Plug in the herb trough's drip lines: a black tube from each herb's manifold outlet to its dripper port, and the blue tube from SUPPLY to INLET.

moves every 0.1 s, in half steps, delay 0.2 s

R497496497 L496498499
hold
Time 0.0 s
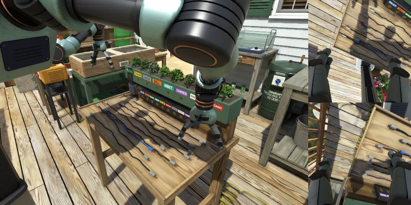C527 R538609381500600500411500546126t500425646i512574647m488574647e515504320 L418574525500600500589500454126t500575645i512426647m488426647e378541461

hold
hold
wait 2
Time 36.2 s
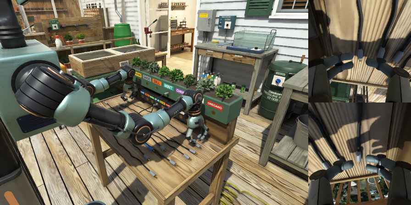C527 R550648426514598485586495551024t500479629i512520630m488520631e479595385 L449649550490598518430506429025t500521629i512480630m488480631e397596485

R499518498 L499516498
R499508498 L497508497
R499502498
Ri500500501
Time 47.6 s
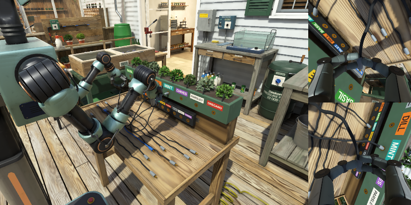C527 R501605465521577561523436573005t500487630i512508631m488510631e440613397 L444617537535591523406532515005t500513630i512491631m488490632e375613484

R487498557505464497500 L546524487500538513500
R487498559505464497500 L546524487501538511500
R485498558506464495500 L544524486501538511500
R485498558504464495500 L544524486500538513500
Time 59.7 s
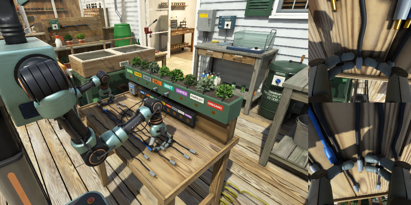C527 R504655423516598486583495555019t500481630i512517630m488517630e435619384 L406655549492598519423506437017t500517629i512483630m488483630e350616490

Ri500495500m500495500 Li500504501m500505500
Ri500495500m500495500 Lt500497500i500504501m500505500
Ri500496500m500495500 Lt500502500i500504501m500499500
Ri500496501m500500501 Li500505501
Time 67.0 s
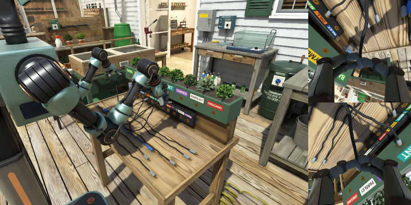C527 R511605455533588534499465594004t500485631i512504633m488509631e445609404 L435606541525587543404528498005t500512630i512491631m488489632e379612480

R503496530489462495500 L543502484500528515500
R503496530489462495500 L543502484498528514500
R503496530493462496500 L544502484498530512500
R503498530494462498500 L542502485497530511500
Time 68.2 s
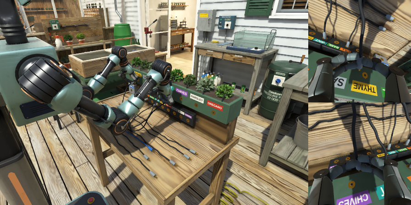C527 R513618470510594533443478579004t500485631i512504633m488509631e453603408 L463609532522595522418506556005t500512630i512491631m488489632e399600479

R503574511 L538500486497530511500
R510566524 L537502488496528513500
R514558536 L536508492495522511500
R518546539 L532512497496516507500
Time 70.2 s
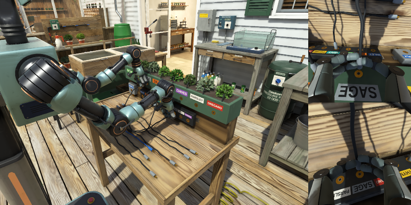C527 R517642479510594533443478580004t500485631i512504633m488509631e453603408 L476613530515598512437500578005t500512630i512491631m488489632e407590483

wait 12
R507496504 L505498504499502502500
R514494510501500498500 L512496508499502504500
R517494511 L516496511
R516498511 L514498510
R514496510 L512498510
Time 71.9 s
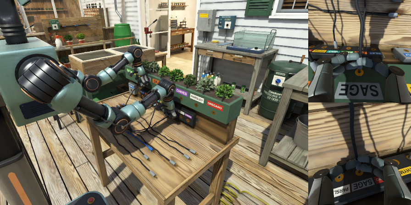C527 R519642481510594533443479580004t500485631i512504633m488509631e455601409 L479613532513598511438500578005t500512630i512491631m488489632e409586486

R512496510 L510496509t500481486i500516490m500518489
Lt500479484i500517488m500520487
R508498507 L507498506t500477482i500519487m500522486
Lt500476481i500520486m500522485
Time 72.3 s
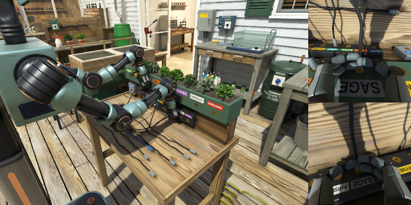C527 R521642482510594532443479580004t500485631i512504633m488508631e457599410 L480613533513599511438500578005t500512630i512491631m488489631e410584487

hold
Rt500527479i500477482m500478485 Lt500476480
R503498503t500521485i500485487m500485490
R500498500t500508493i500501494m500499496
R500498500500500500500t500497498i500513497m500509499
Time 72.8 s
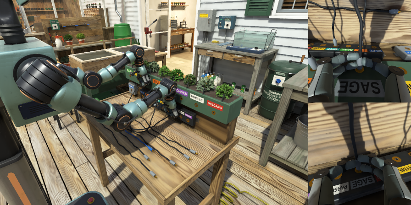C527 R521642482510594533443479580004t500485632i512504633m488508631e457599410 L480613533513599511438500578005t500512630i512492631m488489631e410584488

Rt500495499i500514498m500510500
Rt500493500i500514499m500511501
Rt500496500i500507500m500505500
Rt500499500i500502500m500501500
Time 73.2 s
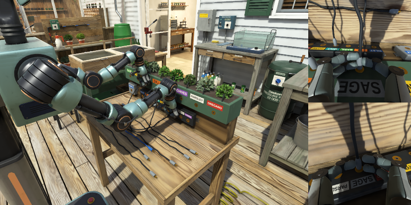C527 R521642482510594533443479580016t500482630i512515630m488516630e457599410 L480613533513599511438500578005t500512630i512492631m488489631e410584487

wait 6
R500500500
hold
hold
hold
R502506501493488504500
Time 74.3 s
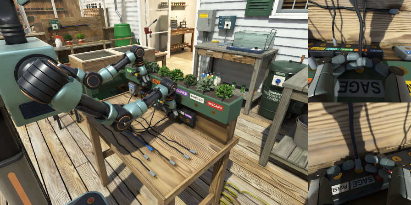C527 R521642482510594533443479580022t500480630i512519630m488518630e457599410 L480613533513599511438500578005t500512630i512492631m488489631e410584487

R504512499487478509500
R504510499489482507500
hold
hold
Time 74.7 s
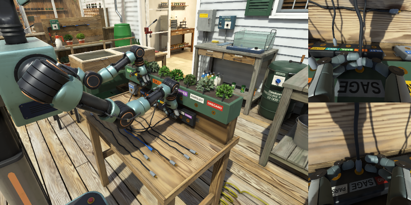C527 R522643482504596528437481575022t500480630i512519630m488518630e460596412 L480613533513599511438500578005t500512630i512492631m488489631e410584487

R498496501
Rt500505500i500496500m500496500
Rt500506500m500495500
Ri500496500m500495500
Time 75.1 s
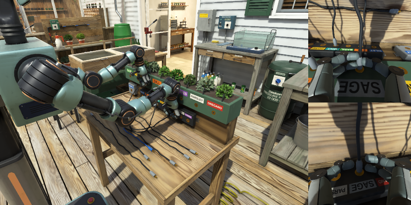C527 R521644482503596527436481574021t500480630i512519630m488518630e462595412 L480613533513599511438500578005t500512630i512492631m488489631e410584487

Rt500499500i500496500m500495500
Ri500496500m500495500
Ri500496500m500495500
Ri500496501m500501500
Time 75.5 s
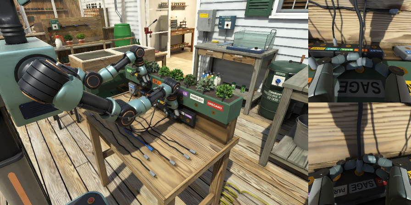C527 R521644482503596527436481574012t500484630i512514630m488513631e461595412 L480613533513599511438500578005t500512630i512492631m488489631e410584487

Ri500496501m500501500
Ri500495500
Ri500495500
Rt500502499i500499499m500499499
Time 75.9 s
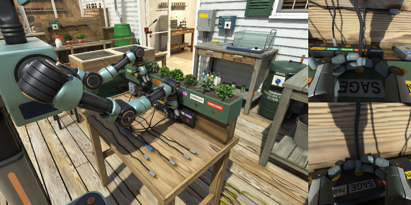C527 R521644482503596527436481574011t500482630i512509631m488512631e461595412 L480613533513599511438500578005t500512630i512492631m488489631e410584487

Rt500511495i500494496m500492496
Rt500517490i500489492m500487493
Rt500519488i500486491m500486492
hold
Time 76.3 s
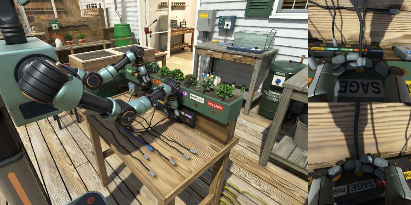C527 R521644482503596527436481575007t500484629i512508630m488510630e461595412 L480613533513599511438500578005t500512630i512492631m488489631e410584487

Rm500486492
Ri500485491
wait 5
R505500504 L510496507
R512498508 L516496511
R517498513t500518488i500484490m500485491 L520496516
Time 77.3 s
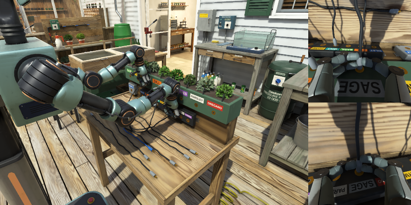C527 R521644482503596527436481574006t500486628i512508630m488510630e461595412 L480613533513599511438500578005t500512630i512492631m488489631e410584487

R522498517t500520487i500482489m500483490 L525496520
R526498518t500522484i500480487m500481488 L524496518
R527496521t500523483i500479486 L522496517
R519498514m500480487 L516496511
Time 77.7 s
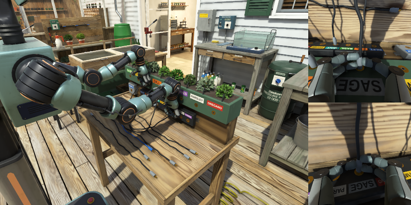C527 R522644483503596527436481575005t500486628i512508630m488510630e463592413 L481613534512599510438499578005t500512630i512492631m488489631e411581489

R514498510 L507498504
R505500504 L502498501
R497500497 L497498495
R495500494 L497498495
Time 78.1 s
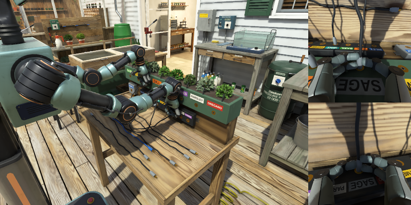C527 R523643483503596527436481575005t500487628i512508630m488510630e464591414 L481613534513599511438500578005t500512630i512492631m488489632e410582489

hold
hold
hold
Rt500516489i500486491m500487491 Lt500483487i500513491m500516490
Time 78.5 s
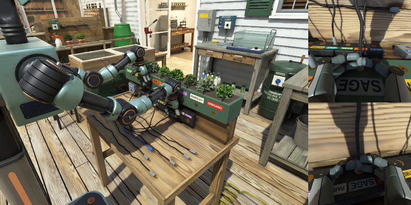C527 R523643483504596528436481574005t500487628i512508630m488510630e462594413 L481613534513598511438500578005t500512630i512492631m488489632e410584488

Rt500503497i500501497m500500497 Lt500497496i500499497m500502496
Rt500493502i500511500m500509500 Lt500508501i500490500m500492499
Rt500491502i500512500m500511500 Lt500509500i500488500m500490499
Rt500491502i500512501m500510501 Lt500510501i500489501m500490500
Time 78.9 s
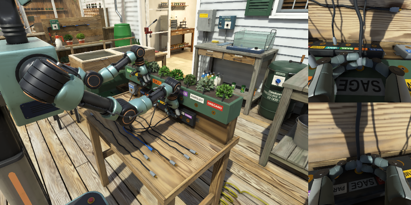C527 R523644483503596527436481574007t500486628i512510630m488511630e462594413 L481613534513598511438500578006t500513629i512490630m488489631e410584488

Rt500496501i500505501m500505501 Lt500505500i500495500m500495500
Rt500499499m500501500 Lt500501500i500499500m500499500
Rt500501499i500499500m500499500
Rm500499500
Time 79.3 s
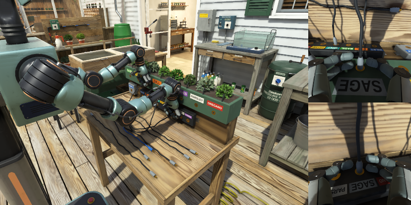C527 R522644483503596527436481575025t500478629i512521631m488520630e462594412 L481613533513598511438500578025t500522630i512480630m488480630e410584487

R498496499t500501500 L496496499
R497488497 L496488499
R496478493 L493478496
R492464479 L487464496500496500500
R486450464 L478456496501490498500
R483436459 L463470504503480497500
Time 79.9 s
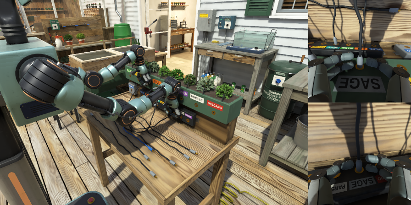C527 R522642482503596527436481574024t500479629i512520631m488520630e462594412 L481611533513598511438500578024t500521630i512480630m488480630e410584487

R486428464 L452496508504470495500
R492418479 L444514512507464492500
R496412493 L443516514507464490500
R498408499500500500500 L442516514507464490500
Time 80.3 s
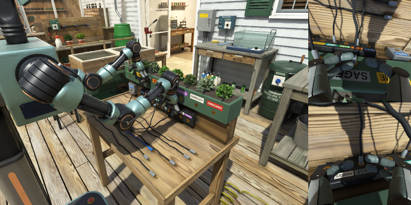C527 R520630475504596528436481574024t500479629i512520631m488520630e460598409 L474606534514598514428500569024t500521630i512480630m488480630e408587487

R498410499502500499500 L442516514507462492500
R496420493509504492500 L443516514504462493500
R496434484512510487500 L443518514504462493500
R495466474509520490500 L442518514504462493500
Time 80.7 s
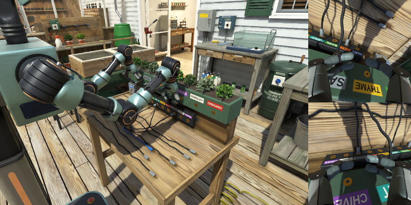C527 R519612475504596528436481574024t500479629i512520631m488520630e463593412 L463610537516596523412503548024t500521630i512480630m488480630e400597483

R496496465505530497500 L439520515504462493500
R497516461502538501500 L441520516502462494500
R497522461499540502500 L441520516502462494500
R496522463499538502500 L442518514502462492500
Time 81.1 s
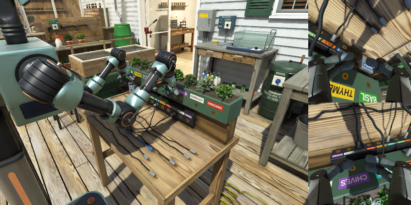C527 R519604470514593533445479581024t500479629i512520631m488520630e461596410 L451613540514594530403507523024t500521630i512480630m488480630e393604482

R497522461499538502500 L440520513502462492500
R497520461498540501500 L442520514502462492500
R497520461498540501500 L443518516502462492500
R497522461499540504500 L441518516500462492500
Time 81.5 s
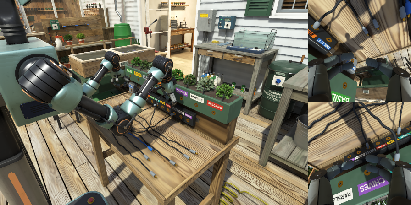C527 R519609462521594528470479593024t500479629i512520631m488520630e457602406 L439618544510593535401512496024t500521630i512480630m488480630e383610482

R499522462499538502500 L441520516500462492500
R499520462499538502500 L441520516501462490500
R497522461499538502500 L441518516501462490500
R497520461499538502500 L442518514498464491500
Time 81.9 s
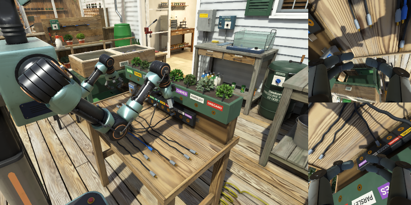C527 R519614455526594521497479598024t500479629i512520631m488520630e453606403 L427622547506593537406518470024t500521630i512480630m488480630e372613485

R498522460499540502500 L446516513498466493500
R499520460499540502500 L462512509497474495500
R499520462501538502500 L480504504499486496500
R499520462502538501500
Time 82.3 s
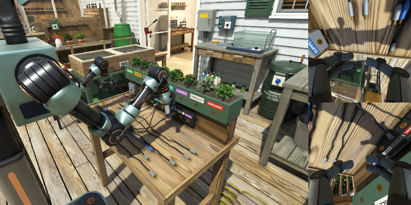C527 R519619445530595511528480594024t500479629i512520631m488520630e450610399 L414627551501592538420524445024t500521630i512480630m488480630e357615491

R499522460502540501500
R499522460502538501500
R498522460502538501500
R498518466502532501500
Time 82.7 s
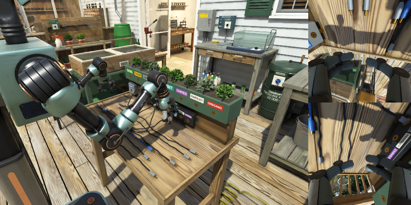C527 R519624438531595504553479582024t500479629i512520631m488520630e448612394 L413627551501593538422525442024t500521630i512480630m488480630e356615491

R497514474502526501500
R498506485500514500500
R500502494500506500500 L498500499
hold
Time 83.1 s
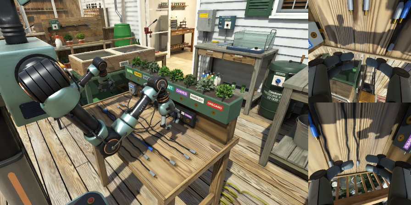C527 R519627432531595499568478570024t500479629i512520631m488520630e447614391 L413627551501593538422525442024t500521630i512480630m488480630e356615491

hold
B500499500
B500490497
R499498498 B500475493
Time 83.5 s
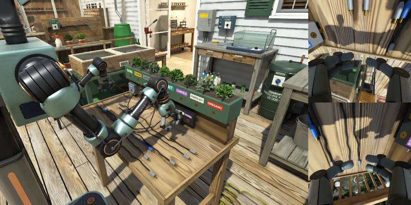C527 R519628431531595498570478568024t500479629i512520631m488520630e448614390 L413627551501593538422525442024t500521630i512480630m488480630e356615491

B499460489
B499454487
B499458488
L499496498 B499472492
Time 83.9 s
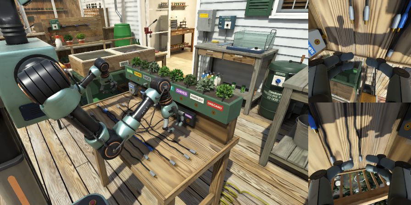C527 R524627423532595497571478567024t500479629i512520631m488520630e453614382 L420628545502593537421525443024t500521630i512480630m488480630e363615485

hold
hold
hold
hold
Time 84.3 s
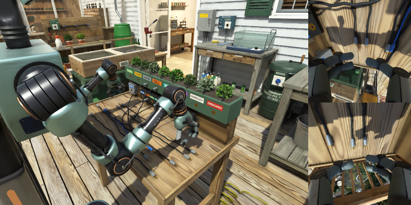C527 R533628407531595498572478565024t500479629i512520631m488520630e459614371 L432627531502592538420525446024t500521630i512480630m488480630e371615475

hold
hold
hold
hold
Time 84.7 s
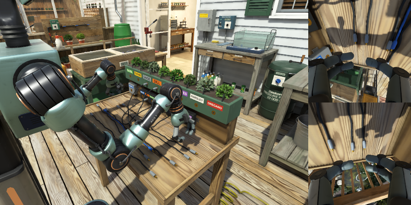C527 R532627409531595497572478566024t500479629i512520631m488520630e459614371 L431628533503593538420525445024t500521630i512480630m488480630e371615476

hold
hold
R499512498499500504500 L502510494497498503500
R497526495495502509500 L505526491493498508500
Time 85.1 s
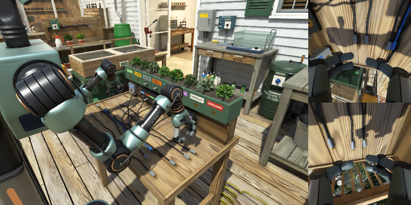C527 R532627409531595497572478566024t500479629i512520631m488520630e459614371 L431627533503593538420525445024t500521630i512480630m488480630e372615475

R498548493492504514500 L506548493488496513500
R500560494490504518500 L505560497485494516500
R504554495491504516500 L502554501487494515500
R503536497495504511500 L499536502490496512500
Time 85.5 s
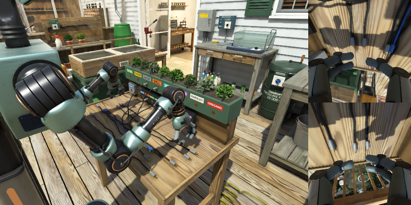C527 R532635408524597492575487565024t500479629i512520631m488520630e461613370 L432635532496595532420516442024t500521630i512480630m488480630e376615473

R501516498 L496516501
R499504498
L496498499
hold
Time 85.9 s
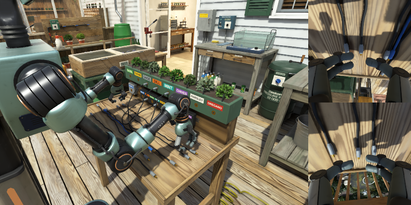C527 R532642408517598489577494564024t500479629i512520631m488520630e462613370 L432641532488596526420507440024t500521630i512480630m488480630e378614474

hold
hold
L501498498
L501498498
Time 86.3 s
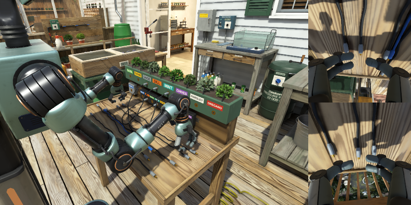C527 R532642407517598489577494564024t500479629i512520631m488520630e462613370 L432641532489596526420507440024t500521630i512480630m488480630e378614474

hold
hold
R498524499 L498522501499496502500
R498548499500502500500 L498546501499494502500
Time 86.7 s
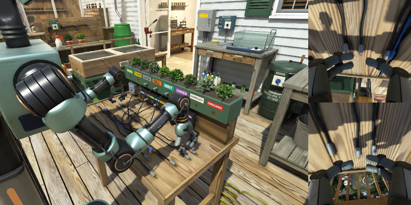C527 R532642407517598489577494564024t500479629i512520631m488520630e462613370 L432642532489596526420507440024t500521630i512480630m488480630e378614474

R496558499500504500500 L498558501
R498548499 L498550499500498500500
R498538499 L498538499
R498526499500500500500 L499524498
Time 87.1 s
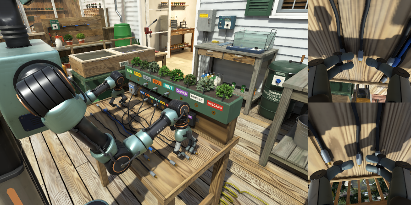C527 R532652407517598488578494563024t500479629i512520631m488520630e460614369 L432652533487596525422506437024t500521630i512480630m488480630e378615472

L500510500
R499504498
hold
Li500499501
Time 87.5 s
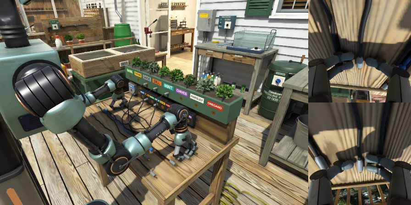C527 R532655407517598489578493562023t500479629i512519630m488520630e459614368 L432655532487596525422506437024t500521630i512481630m488480630e377615471

Rt500503500i500497501m500496500 Lt500495500i500503501m500504500
Rt500504500i500496501m500495500 L498500499t500494500i500504501m500505500
Rt500504500
Rt500504500i500496500m500495500 Lt500497500i500504501m500505501
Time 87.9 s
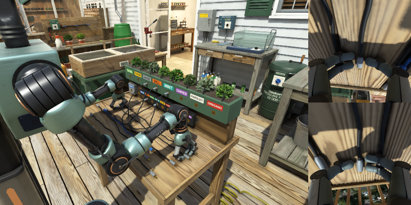C527 R532655408518598489578493563021t500480629i512518630m488518630e459614368 L432655533487596525422506437021t500519630i512482630m488482630e377615471

Ri500496500m500495500 Lt500497500i500504501m500505500
Rt500503500i500496501m500495500 Li500504501m500505500
Rt500503500i500496501m500495500 Lt500496500i500504501m500505500
Rt500499500i500496501m500501500 Lt500501500i500504501m500500499
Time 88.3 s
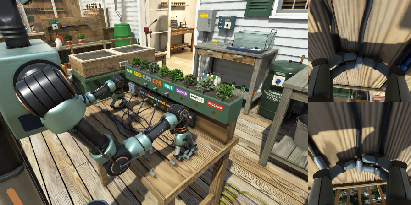C527 R532655408517598488578494562011t500484629i512513629m488513630e459614368 L432655533487596525422506437011t500515630i512486630m488487631e377615471

Ri500496501m500501500 Li500504501
Rt500500499i500501501m500499500 Lt500496497i500502499m500504498
Rt500510495i500494497m500491496 Lt500485490i500508495m500512494
Rt500519488i500488492m500484491 Lt500478484i500515490m500519489
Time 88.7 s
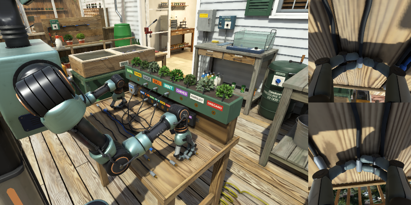C527 R532655408517598488578494562010t500484629i512509630m488512631e459614368 L432655533487596525422506437009t500515630i512490630m488488630e377615471

Rt500524482i500482488m500480486 Lt500477482i500518488m500521487
Rt500523483m500480487
Rt500520485i500484490m500481488 Lt500478483i500517490
Rt500518488i500486493m500483491
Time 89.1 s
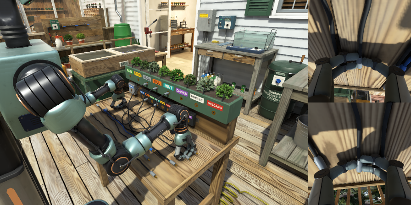C527 R532655407517598488578494562005t500487628i512509629m488510630e459614368 L432655533487596525422506437006t500512629i512490629m488489631e377615471

Rt500516489i500487493m500484491 Lt500477481i500519488m500522485
Rt500518488i500486492m500483490
R500498500t500520485i500484490m500481488 L499498498
R498488499t500522483i500482489m500479487 L499488498
R496472501 L502472494t500478482i500518489m500522486
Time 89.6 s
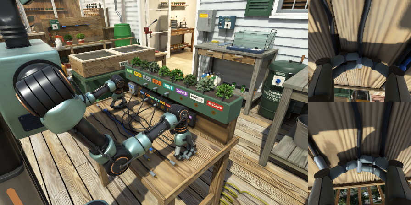C527 R532655407517598488578494563005t500487629i512509629m488510631e459614368 L432655533487596525422506437006t500512629i512490630m488488631e377615471

R493450504t500519486i500485491m500482489 L505450489t500480486i500515491m500519489
R488440507t500517488i500486492m500483490 L508440481t500482487i500514492m500518490
R490456505t500518488 L505456485
L502482492
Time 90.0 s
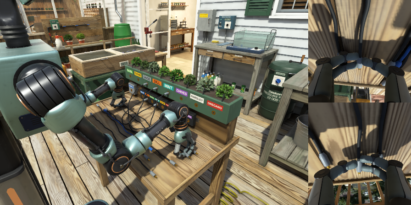C527 R532650408517598488578494563005t500487629i512508630m488510631e459614369 L432650532487596525422506437006t500512630i512491630m488489631e378615471

R498496499
L500498500
hold
R497498497 L495496496
